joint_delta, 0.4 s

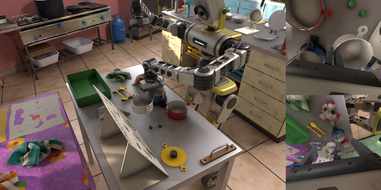R joints 85 80 -49 117 121 -100 -29, 332 -283 309, 11 41 -91, -97 26 0, 110. L joints 86 19 -93 91 87 -86 -18, 441 31 83, 0 0 -100, 100 -1 0, 5. Torso joints 428. Base. Camera 904 879 757, -36 -75 -56, -89 46 -4

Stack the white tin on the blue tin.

R500500500500500500500500 L583500559499579417500495 B500500500
